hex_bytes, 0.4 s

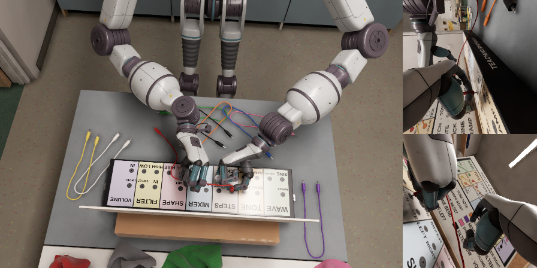R -14 1041 308, -27 51 -82, 43 -69 -57, 12, tips 24 35 133, 26 81 135, 8 54 93. L 127 1111 322, -10 50 -86, 99 10 -5, 0, tips 24 -43 134, 30 -68 136, 9 -56 79. Base. Camera 1194, 2 90 43, 100 -3 0

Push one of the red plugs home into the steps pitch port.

800800800800800800E5280080080080080080080080080081F82381F800800800FFF8037E47F37FF8197EA800800800800800800
